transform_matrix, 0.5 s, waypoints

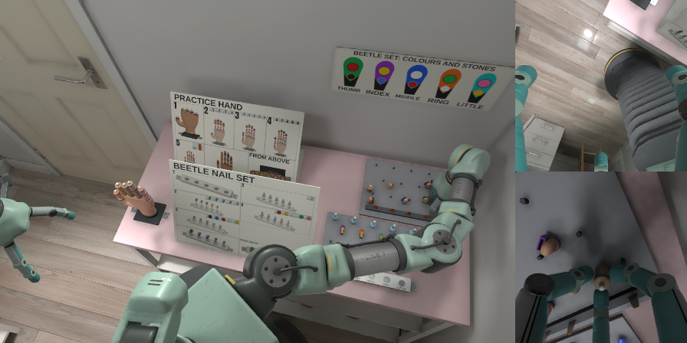R -82 -788 36, 0 0 -100, -89 46 0, 21, tips 0 -18 147, 17 10 146, -16 9 147. L 441 99 398, 0 0 -100, 0 -100 0, 142, tips 0 82 147, 71 -41 147, -71 -41 147. Base. Camera -131 -108 1149, 41 -28 -87, -68 -73 -8
right matrix: -0.459 -0.888 -0.003 -0.082 -0.888 0.459 0.001 -0.788 0.001 0.003 -1.000 0.036; gripper: 0.021; thumb: 0.000 -0.018 0.147; index: 0.017 0.010 0.146; middle: -0.016 0.009 0.147
left matrix: 1.000 0.001 -0.002 0.441 0.001 -1.000 0.002 0.099 -0.002 -0.002 -1.000 0.398; gripper: 0.142; thumb: 0.000 0.082 0.147; index: 0.071 -0.041 0.147; middle: -0.071 -0.041 0.147
base: 0.000 0.000 0.000

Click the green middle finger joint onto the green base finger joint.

right matrix: -0.450 -0.893 0.000 -0.082 -0.893 0.450 0.001 -0.789 -0.001 0.000 -1.000 0.037; gripper: 0.000; thumb: 0.000 -0.004 0.142; index: 0.004 0.002 0.140; middle: -0.001 0.000 0.140
left matrix: 1.000 0.001 -0.001 0.441 0.001 -1.000 0.001 0.099 -0.001 -0.001 -1.000 0.398
